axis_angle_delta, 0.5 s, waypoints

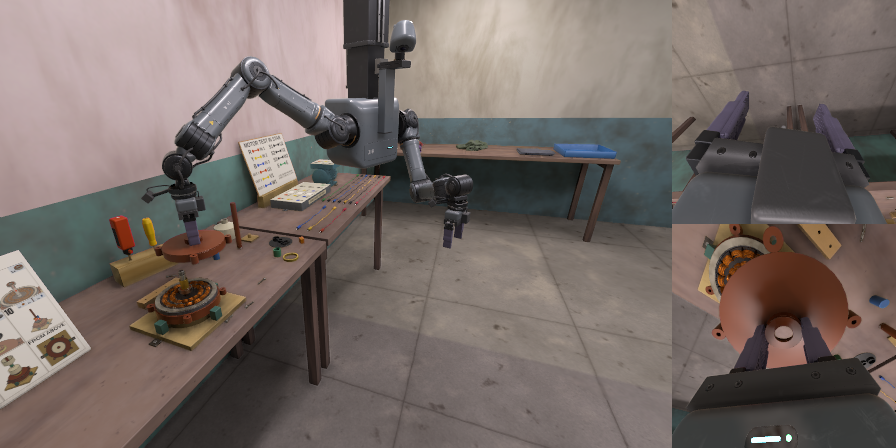R 23 -803 1010, 0 0 -100, -95 33 0, 47. L 461 -44 867, 0 0 -100, 7 -100 0, 94. Base. Camera 895 -1093 1374, -65 65 -38, 72 70 -3

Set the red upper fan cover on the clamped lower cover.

right position: 4.8 -6.6 -0.6; rotation: -0.25 -0.20 0.95 1.1; gripper: 3.7
left position: 0.0 0.0 0.0
base: 0.0 0.0 0.0
